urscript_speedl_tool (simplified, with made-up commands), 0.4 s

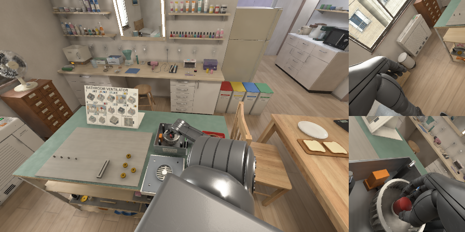R -17 681 566, 0 100 1, -31 -1 95, 16, tips 7 24 104, 22 53 105, 1 53 104, -8 36 47, -18 35 43. L -486 337 -297, 0 100 0, 89 0 -46, 81, tips 13 10 103, 18 -89 104, 3 -90 105, -11 -90 102, -24 -88 86. Base. Head -62 42. Camera 757, 0 67 74, 100 0 0

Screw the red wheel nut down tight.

right: speedl(in_tool([-0.003, 0.000, 0.000, 0.00, 0.00, 0.00]), a=5)
right: rq_move(253)
right: set_thumb([0.003, 0.001, -0.003])
right: set_index([-0.002, -0.003, -0.002])
right: set_middle([-0.001, 0.006, 0.004])
right: set_ring([0.000, 0.000, 0.000])
right: set_little([0.000, 0.000, 0.000])
left: speedl(in_tool([0.003, 0.003, -0.002, 0.00, 0.00, 0.00]), a=5)
left: rq_move(0)
left: set_thumb([0.000, 0.000, 0.000])
left: set_index([0.000, 0.000, 0.000])
left: set_middle([0.000, 0.000, 0.000])
left: set_ring([0.000, 0.000, 0.000])
left: set_little([0.000, 0.000, 0.000])
set_base([0.000, 0.000, -0.002])
set_head([0.00, 0.00])
